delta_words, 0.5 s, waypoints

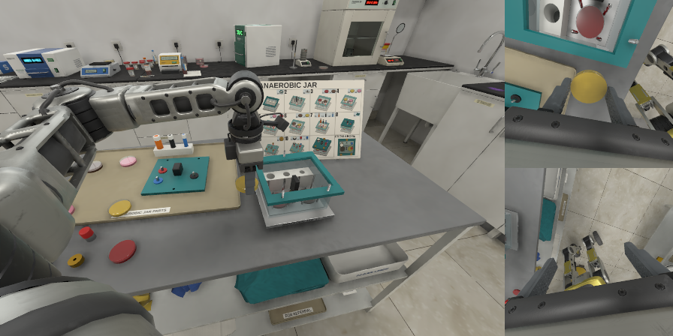R 361 93 40, 0 100 0, 68 0 -73, 110. L -13 312 346, 0 100 0, 22 0 -98, 57. Base. Camera 453, 0 62 78, 100 0 0

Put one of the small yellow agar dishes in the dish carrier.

R right 0 L right 85 down 5 away 39 cw 1 close 3 B500500500
